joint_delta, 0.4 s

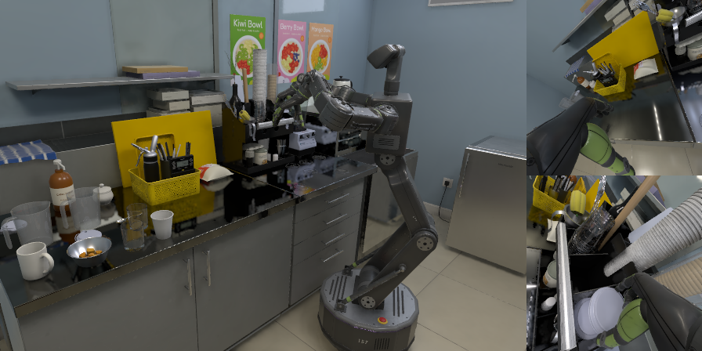R joints 90 49 -65 42 86 -68 -33, 654 -485 336, 11 -8 -99, 94 33 8, 56, tips 15 -2 125, 15 95 126, 6 44 66, -10 41 60, -22 41 54. L joints 108 62 -78 125 80 -91 62, 427 227 390, 0 0 -100, -100 0 0, 96, tips 15 12 123, 21 -106 124, 4 -106 125, -13 -107 122, -28 -104 102. Torso joints 479. Base. Camera 46 1746 707, 29 -90 -33, -95 -32 2

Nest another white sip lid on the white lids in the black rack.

R462512476516530546498486t500505500i500493500m500500500r500500500l500500500 B500500500
